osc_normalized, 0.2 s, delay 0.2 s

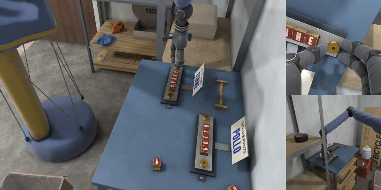R 623 -595 64, -1 0 -100, 41 91 0, 27, tips 0 -26 177, 15 24 178, -15 24 178. Base. Camera 34 -1345 761, 33 63 -70, 88 -47 -1

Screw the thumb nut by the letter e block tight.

[0.001, 0.004, 0.002, 0.013, -0.004, 0.584, 0.64, 0.000, 0.000, 0.000, 0.000, 0.000, 0.000, 0.000, 0.000, 0.000, 0.000, 0.000, 0.000]
